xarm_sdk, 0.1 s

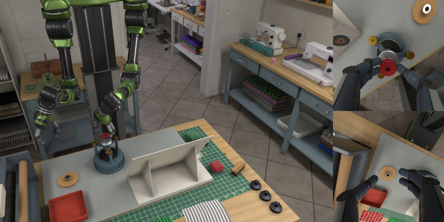R 451 -411 1085, -1 0 -100, -47 88 1, 45, tips 0 -32 145, 12 30 146, -12 30 146. L 512 -142 1056, 1 0 -100, -71 -71 0, 31, tips 0 25 145, 12 -23 147, -12 -24 146. Base. Camera 1696 -336 1971, -76 35 -55, 42 91 0
right.set_servo_cartesian([451.0, -410.5, 1085.0, 179.6, -0.4, -152.2])
right.set_gripper_position(303)
right.move_thumb(0.0, -31.6, 145.3)
right.move_index(11.5, 30.4, 146.3)
right.move_middle(-11.5, 30.4, 146.3)
left.set_servo_cartesian([511.8, -141.8, 1056.2, -179.8, -0.4, -44.9])
left.set_gripper_position(211)
left.move_thumb(0.0, 25.1, 144.9)
left.move_index(11.5, -22.6, 146.6)
left.move_middle(-11.5, -24.0, 146.1)
base.move(0.0, 0.0, 0.0)

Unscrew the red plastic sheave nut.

right.set_servo_cartesian([451.0, -410.4, 1085.1, 179.6, -0.3, -152.2])
right.set_gripper_position(304)
right.move_thumb(0.0, -31.8, 145.3)
right.move_index(11.5, 30.5, 146.0)
right.move_middle(-11.5, 30.5, 146.0)
left.set_servo_cartesian([511.1, -141.3, 1056.9, -180.1, 0.0, -51.1])
left.set_gripper_position(196)
left.move_thumb(0.0, 26.1, 146.0)
left.move_index(11.5, -23.6, 146.6)
left.move_middle(-11.5, -20.0, 147.1)
base.move(0.1, -0.2, 0.0)
